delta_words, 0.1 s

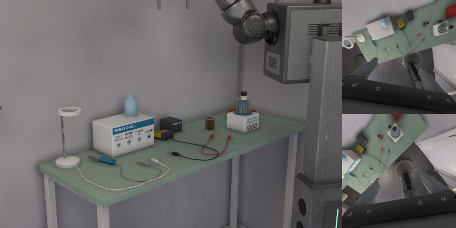R 403 127 2155, 0 100 0, 98 0 22, 110. L 10 123 2053, 0 100 0, 98 0 22, 110. Camera 758, 0 27 96, 100 0 0

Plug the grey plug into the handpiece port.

R right 1 away 1 tipaway 0 L left 4 down 23 near 7 tipaway 1 ccw 2 close 9
